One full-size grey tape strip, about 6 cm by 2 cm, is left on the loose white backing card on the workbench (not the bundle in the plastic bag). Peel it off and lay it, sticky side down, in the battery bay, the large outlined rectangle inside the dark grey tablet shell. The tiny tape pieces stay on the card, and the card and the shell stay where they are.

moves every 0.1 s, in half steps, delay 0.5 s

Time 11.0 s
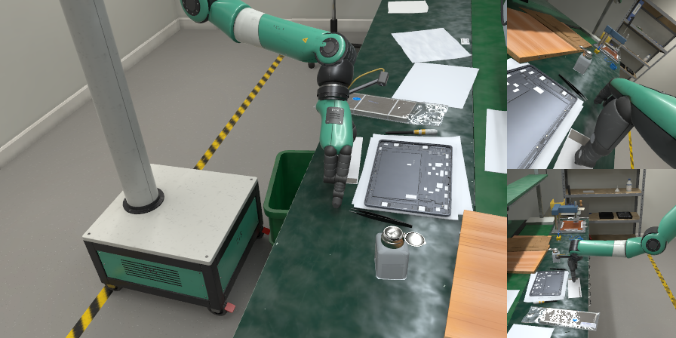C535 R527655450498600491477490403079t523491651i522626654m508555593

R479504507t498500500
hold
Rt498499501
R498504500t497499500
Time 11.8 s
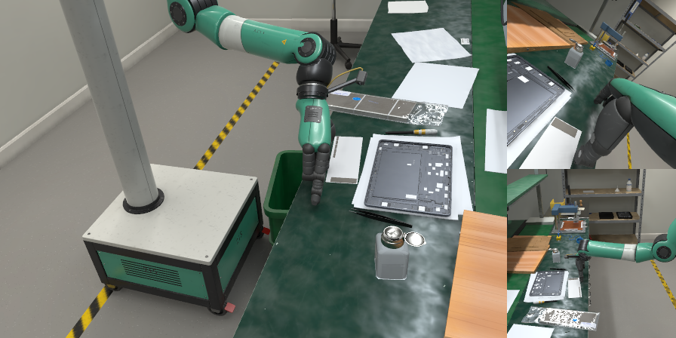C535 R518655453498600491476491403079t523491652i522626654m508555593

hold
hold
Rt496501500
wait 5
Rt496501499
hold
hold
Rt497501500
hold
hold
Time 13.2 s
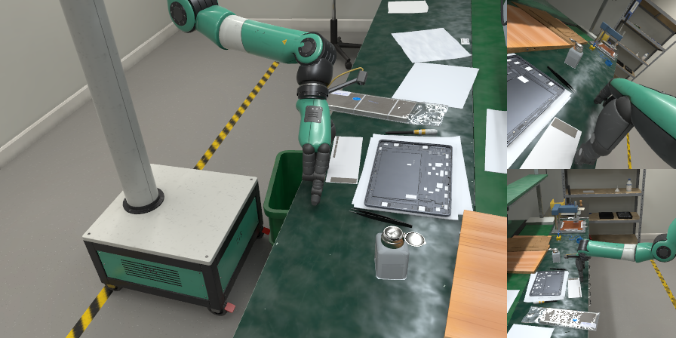C535 R518655453498600491476491403079t522491652i522626654m508555593

hold
hold
Rt498501500
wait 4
R498498500t499513503i499495501
R498490500t500517502i500490501
R504484501496500501500t501517501i500488500
R511482505i500492499
R515488506t500506498i499493499
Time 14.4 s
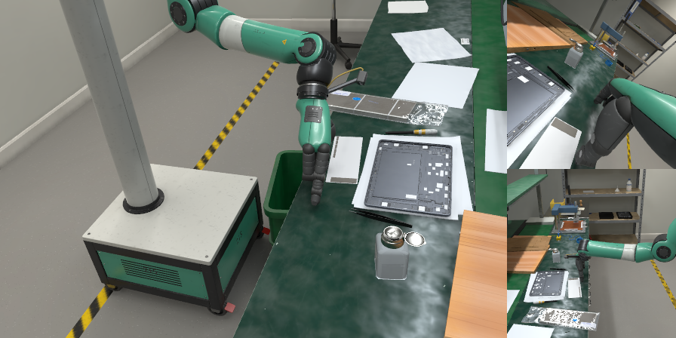C535 R518655453498600491476491403079t522491651i522626654m508555593

R523494507t501508492i500490497
R528498510498500500500t501509487i500488492
R530500512t500503494i502489487
R532500512t500500497i501495492
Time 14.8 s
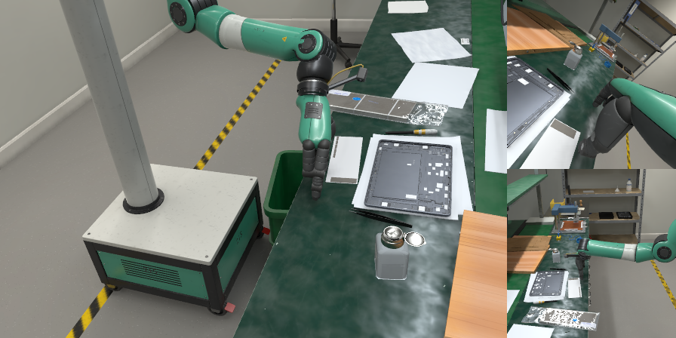C535 R519653454498599489476489403054t522509653i522613655m508555593

R532500512t500503494i502497492
R530500512498500502500t500502496i500500498
R532498510t498502497i500500499
R532500512t500499500
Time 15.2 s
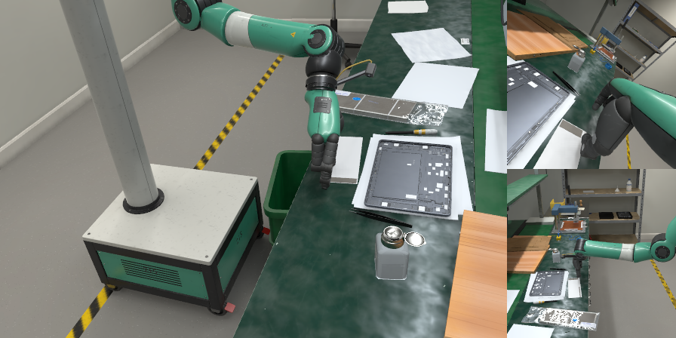C535 R524652456497599488476488404037t523519643i522598647m508555593

R530500512
R530500512
R530500512
R528502510498500500500
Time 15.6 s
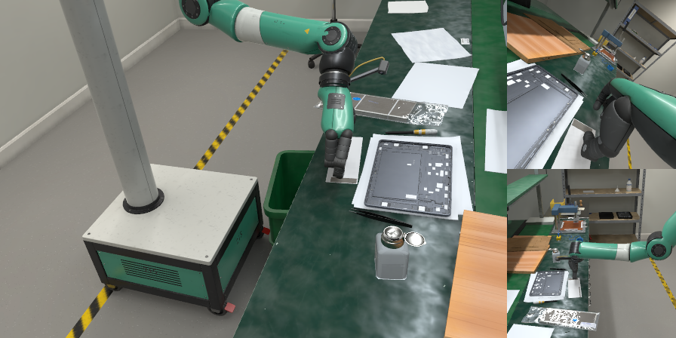C535 R532652458496599487476487404035t522520640i523596641m508555593

R523506509
R515512506
R506520503
R502518502
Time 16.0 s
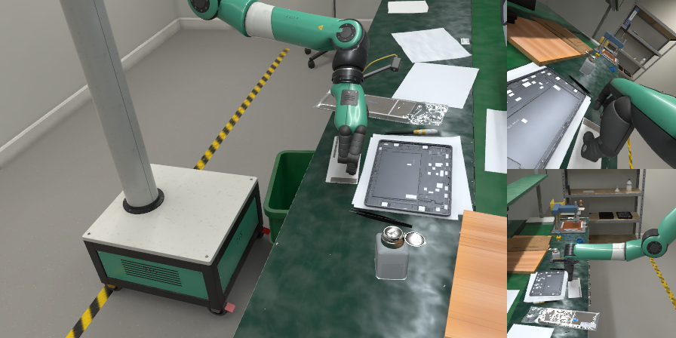C535 R538652461496599487476487404035t523520639i523596641m508555593

R500514500498500500500
R500508500
hold
R500500500
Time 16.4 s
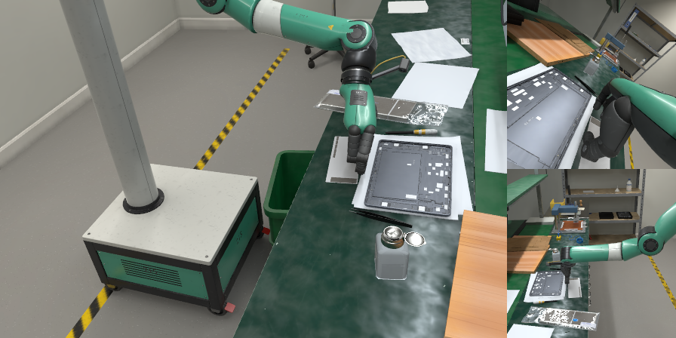C535 R542655462496599487476486404035t523520639i523596641m508555593

hold
hold
R500504500
R500508500
